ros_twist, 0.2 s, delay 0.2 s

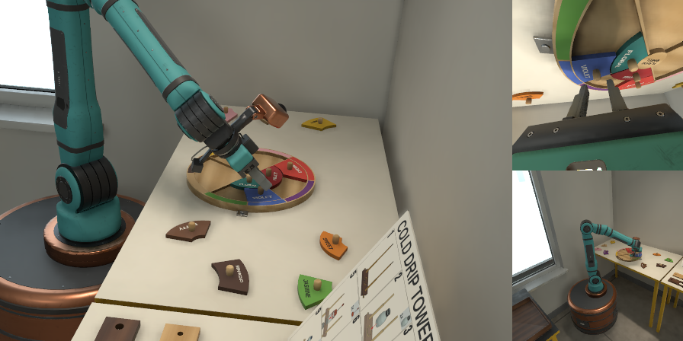R 610 -17 54, 45 49 -75, -74 67 0, 34. Base. Camera 1132 -1115 687, -39 80 -45, 88 46 6

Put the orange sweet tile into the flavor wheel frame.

twist: {linear: {x: 0.191, y: -0.099, z: 0.033}, angular: {x: 0.00, y: 0.01, z: 0.12}}
gripper: {position: 0.034}
cmd_vel: {linear: {x: 0.000, y: 0.000}, angular: {z: 0.00}}
